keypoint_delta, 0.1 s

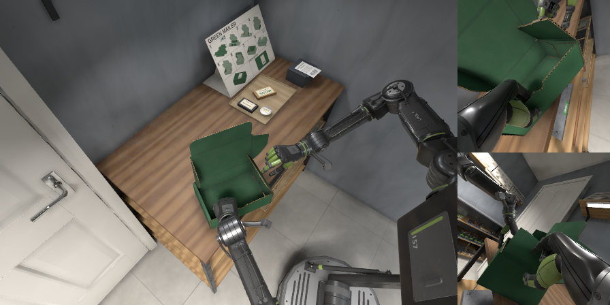R 144 805 480, -70 64 -32, -58 -77 -27, 31, tips 15 15 124, 15 77 125, 6 43 74, -10 40 67, -21 39 60. L 7 869 337, -2 100 5, 13 6 -99, 0, tips 17 -41 123, 21 -54 126, 4 -50 123, -12 -46 120, -28 -51 109. Base. Camera 1770, 0 82 58, 100 0 0

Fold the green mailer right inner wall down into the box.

R485507493505507505499502501t500500500i499504500m500500500r500500500l501500500 L501516500501499492500499501t504464478i497523488m501507496r500502499l500499500 B500500500
